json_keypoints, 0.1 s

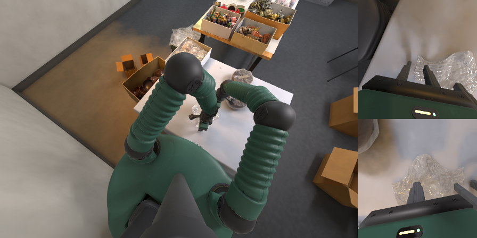R 512 51 23, -6 13 -99, -94 -35 1, 0. L 363 35 21, -1 0 -100, 93 36 -1, 40. Camera 82 30 787, 30 19 -93, 53 -85 0
{"right": {"points": [519.4, 35.5, 141.3, 521.5, 55.0, 22.5, 502.8, 48.0, 22.7]}, "left": {"points": [364.2, 35.4, 141.3, 391.3, 45.9, 21.1, 335.7, 24.7, 21.4]}}

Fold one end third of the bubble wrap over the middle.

{"right": {"points": [518.5, 35.2, 134.4, 520.9, 54.7, 15.6, 502.2, 47.8, 15.8]}, "left": {"points": [364.0, 35.0, 134.7, 391.4, 45.4, 14.6, 335.8, 24.3, 14.8]}}
